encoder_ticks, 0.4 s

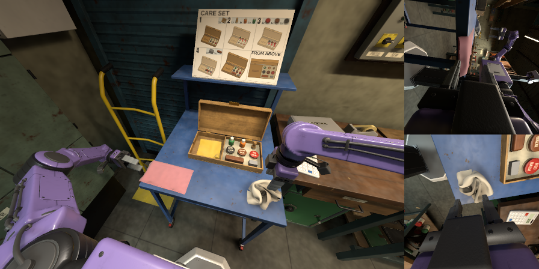R joints 144 37 44 119 -33 -79 -11, 422 -150 968, 0 0 -100, 100 2 0, 50. L joints 87 65 33 54 72 -140 0, 406 436 838, -4 -100 -7, -7 -6 100, 51. Torso joints 692. Base. Camera 129 23 1412, 69 20 -69, 27 -96 0
3683,2465,2549,3402,1668,1149,1925,50,3037,2785,2426,2660,2865,455,2043,51,692,0,0,2048

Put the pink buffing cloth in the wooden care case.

3683,2465,2549,3402,1668,1149,1925,50,2944,2757,2457,2628,2956,434,2074,51,692,0,0,2048
